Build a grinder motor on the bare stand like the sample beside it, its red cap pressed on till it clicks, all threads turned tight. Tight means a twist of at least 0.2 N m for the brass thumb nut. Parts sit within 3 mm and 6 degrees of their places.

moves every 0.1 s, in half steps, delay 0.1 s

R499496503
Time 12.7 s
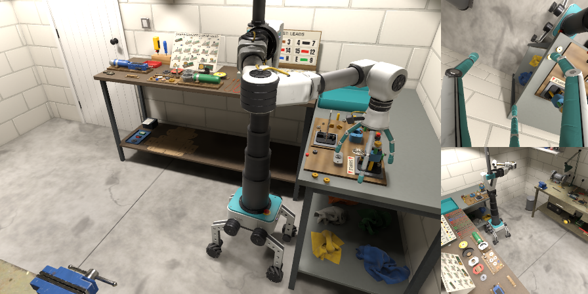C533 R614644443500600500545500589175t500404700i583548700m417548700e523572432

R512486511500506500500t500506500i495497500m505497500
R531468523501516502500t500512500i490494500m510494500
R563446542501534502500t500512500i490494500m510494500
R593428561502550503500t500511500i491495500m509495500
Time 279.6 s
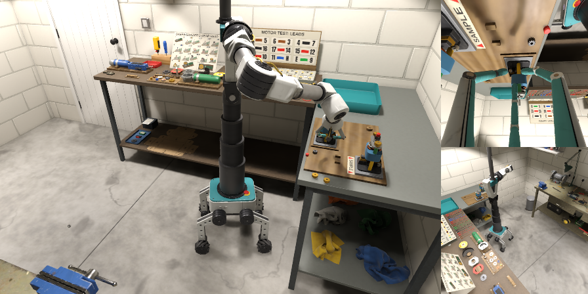C533 R622670535528574561437466570036t500475700i521512700m479513699e524575464

B500499496
B500498491
B500497486
B500497481
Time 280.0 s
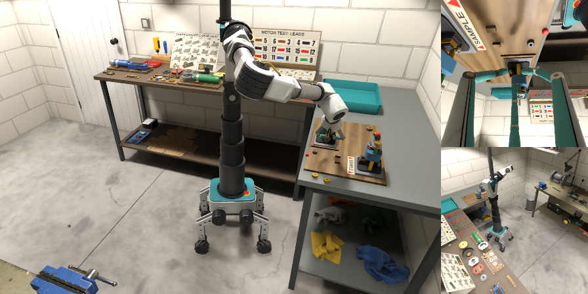C533 R621670532529574560439466571036t500475700i521512700m479513699e520575463

B500496476
B500495471
B499493467
B499493463
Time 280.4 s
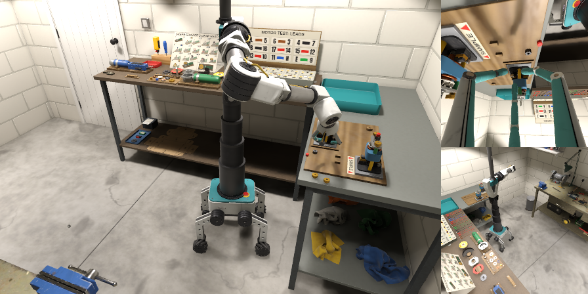C533 R614670522534574558445466576036t500475700i521512700m479513699e508575460

B499492458
B500491453
B499490449
B499490445
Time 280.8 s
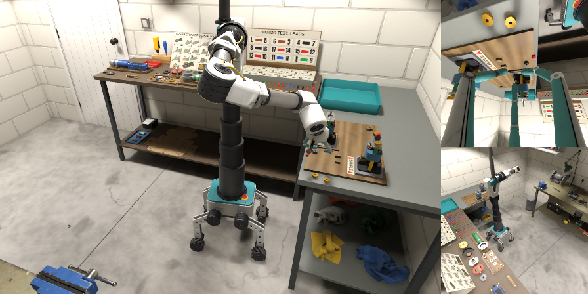C533 R601670505542574553455466583036t500475700i521512700m479513699e488575459

B499490441
B499489438
B499488434
B499487431
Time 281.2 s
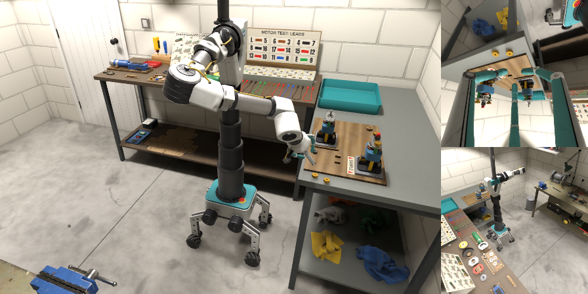C533 R580670487550574545471466589036t500475700i521512700m479513699e461575461

B499486428
R499498503 B498485425
B498485422
B498485419
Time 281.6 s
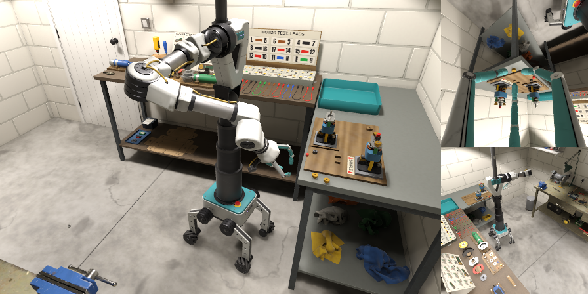C533 R551670469559574533490466594036t500475700i521512700m479513699e429575470

B498485417
B498485415
B498484414
B498484413
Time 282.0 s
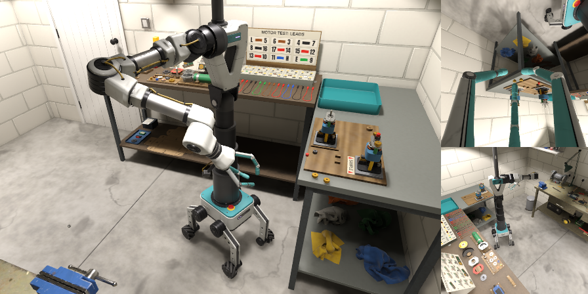C533 R515670458565574517514466593036t500475700i521512700m479513699e396575488

B498483411
B498483410
B498483409
B498483409
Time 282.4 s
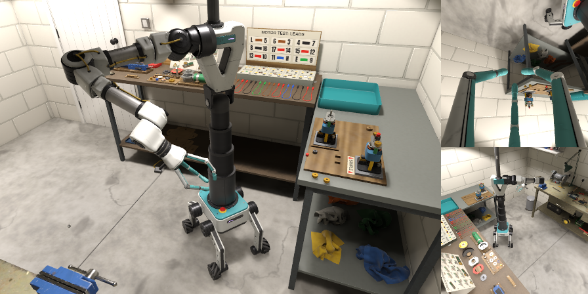C533 R474670456567574500537466586036t500475700i521512700m479513699e368575515

B498483409
B498483409
B498484410
B498484410
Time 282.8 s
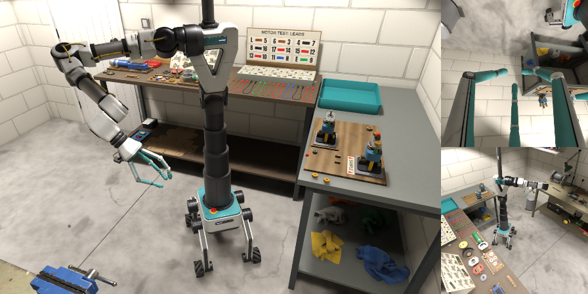C533 R433670464565574483558466574036t500475700i521512700m479513699e347575550

B498484411
B498483412
B498484414
B498484416
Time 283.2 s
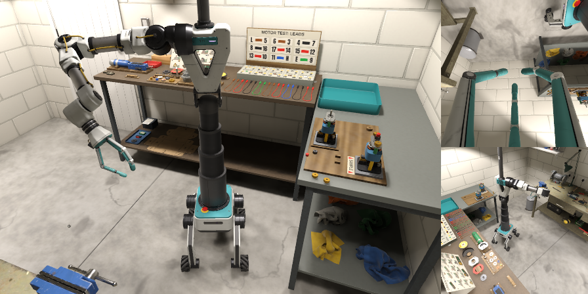C533 R398670483558574467575466557036t500475700i521512700m479513699e336575587

B498485418
B498485420
B498486422
B499486425
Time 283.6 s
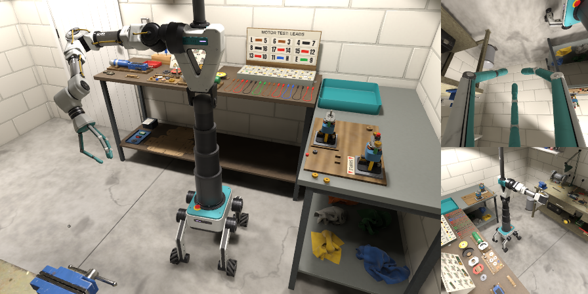C533 R370670507549574454586466538036t500475700i521512700m479513699e334575623

B499487428
B499487431
B498488434
B499488438
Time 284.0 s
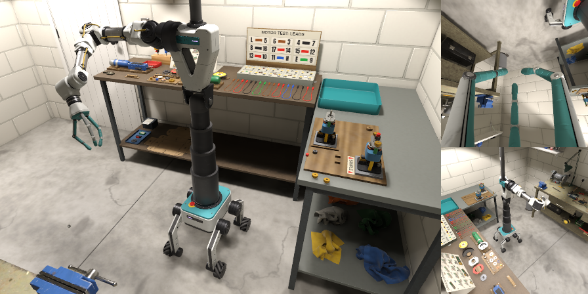C533 R352670532539574445592466519036t500475700i521512700m479513699e339575653

B499489442
B499490445
B499491449
B499491454
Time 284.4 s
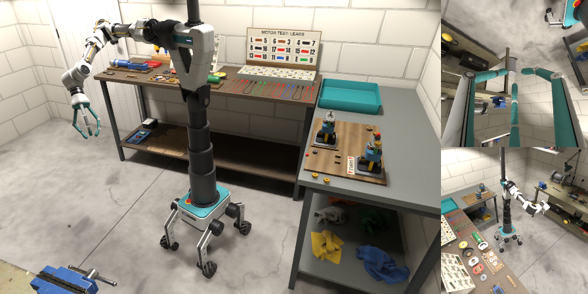C533 R341670555529574439594466504036t500475700i521512700m479513699e348576677

B500492458
B500493463
B500494467
B499495472
